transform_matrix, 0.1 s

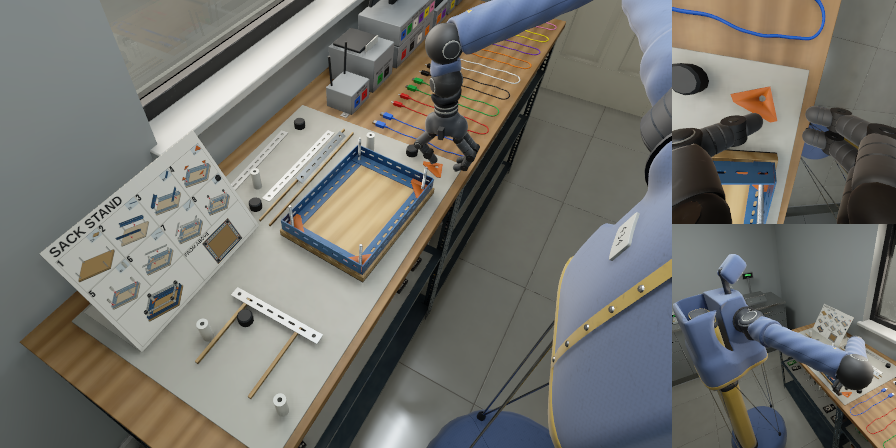R 441 -591 49, -16 -1 -99, -98 11 15, 50, tips 0 -38 163, 15 35 162, -15 35 162. Base. Camera 369 443 987, 24 -59 -77, -94 -35 -2
matrix: -0.108 -0.982 -0.156 0.441 -0.994 0.110 -0.005 -0.591 0.022 0.154 -0.988 0.049; gripper: 0.050; thumb: 0.000 -0.038 0.163; index: 0.015 0.035 0.162; middle: -0.015 0.035 0.162
base: 0.000 0.000 0.000

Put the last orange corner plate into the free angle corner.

matrix: -0.396 -0.908 -0.134 0.445 -0.916 0.400 -0.004 -0.593 0.057 0.122 -0.991 0.056; gripper: 0.053; thumb: 0.000 -0.040 0.165; index: 0.015 0.035 0.160; middle: -0.015 0.035 0.160
